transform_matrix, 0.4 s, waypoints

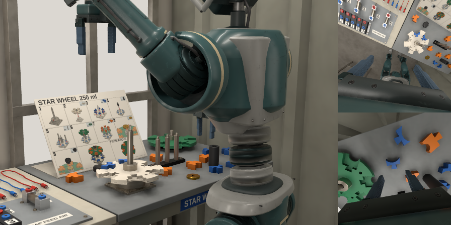R 422 -575 91, 0 0 -100, -97 25 0, 59. L 402 108 465, 0 0 -100, 0 -100 0, 110. Base. Camera -471 1078 527, 54 -82 -18, -84 -55 1
right matrix: -0.248 -0.969 0.003 0.422 -0.969 0.248 0.004 -0.575 -0.004 -0.002 -1.000 0.091; gripper: 0.059
left matrix: 1.000 0.000 0.001 0.402 0.000 -1.000 0.000 0.108 0.001 0.000 -1.000 0.465; gripper: 0.110
base: 0.000 0.000 0.000

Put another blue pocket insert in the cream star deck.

right matrix: -0.305 -0.952 0.002 0.417 -0.952 0.305 0.003 -0.598 -0.003 -0.001 -1.000 0.066
left matrix: 1.000 0.000 0.000 0.402 0.000 -1.000 0.000 0.109 0.000 0.000 -1.000 0.464
